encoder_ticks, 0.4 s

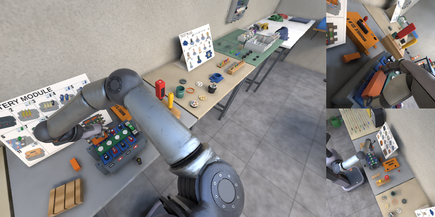R joints 114 9 47 83 -74 -92 154, 503 -82 126, -1 0 -100, -9 -100 0, 57, tips 12 5 105, 20 74 106, 5 74 105, -8 36 47. Torso joints 822. Base. Head -48 49. Camera 103 -59 643, 44 -50 -75, -75 -66 0
3348,2150,2582,2993,1211,1006,3803,57,12,5,105,20,74,106,5,74,105,-8,36,47,822,0,0,2048,1497,2600

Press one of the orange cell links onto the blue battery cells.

3339,2148,2577,2992,1209,1014,3807,41,16,49,93,19,53,104,5,52,100,-8,36,47,822,0,0,2048,1499,2599
